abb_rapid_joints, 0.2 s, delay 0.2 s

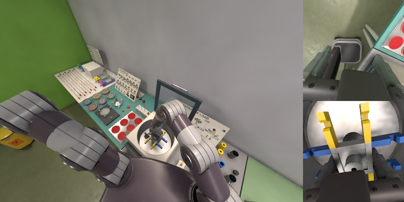R joints -41 56 10 96 1 17 67, 363 81 932, 0 0 -100, -45 -89 0, 73. L joints 82 13 30 117 0 20 -2, 102 485 1067, 0 1 -100, 98 -18 0, 94. Torso joints 862. Base. Camera 19 24 1738, 66 18 -73, 26 -97 0
T_ROB_R: MoveAbsJ [-41.5,56.3,10.4,96.2,0.9,17.1,67.4], vmax, fine, tool0;
T_ROB_R: g_MoveTo 72.6;
T_ROB_L: MoveAbsJ [82.0,12.9,29.7,117.1,-0.1,19.6,-2.1], vmax, fine, tool0;
T_ROB_L: g_MoveTo 94.0;
Set_torso [861.9];
Set_base [0.0,0.0,0.0];

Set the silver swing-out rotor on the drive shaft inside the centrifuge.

T_ROB_R: MoveAbsJ [-41.4,60.8,11.2,92.9,1.0,14.8,67.2], vmax, fine, tool0;
T_ROB_R: g_MoveTo 62.5;
Set_base [-0.2,0.0,0.0];
